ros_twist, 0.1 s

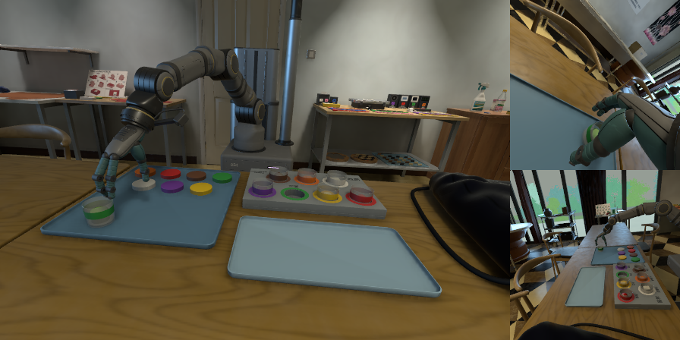R 653 -181 87, 0 0 -100, 93 -36 0, 72, tips 13 -3 105, 20 81 106, 6 81 105. Base. Camera 1076 102 299, -93 -6 -36, -9 100 4

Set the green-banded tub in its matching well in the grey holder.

twist: {linear: {x: 0.025, y: -0.104, z: -0.043}, angular: {x: 0.00, y: 0.00, z: 0.00}}
gripper: {position: 0.071}
thumb: {thumb_x: 0.000, thumb_y: 0.000, thumb_z: 0.000}
index: {index_x: 0.000, index_y: 0.000, index_z: 0.000}
middle: {middle_x: 0.000, middle_y: 0.000, middle_z: 0.000}
cmd_vel: {linear: {x: 0.000, y: 0.000}, angular: {z: 0.00}}
